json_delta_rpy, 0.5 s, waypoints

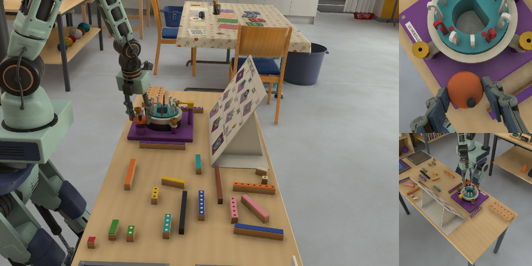R 304 264 90, 8 25 -96, 95 -32 0, 54. Base. Camera 497 -1003 686, 2 89 -46, 100 0 4

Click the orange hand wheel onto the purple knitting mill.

{"arm": {"position": {"x": 0.0, "y": 0.0, "z": -3.0}, "rotation": {"roll": 0.0, "pitch": -0.2, "yaw": 0.0}, "grip": 0.32}, "base": {"forward": 0.0, "left": 0.1, "turn_left": 0.0}}
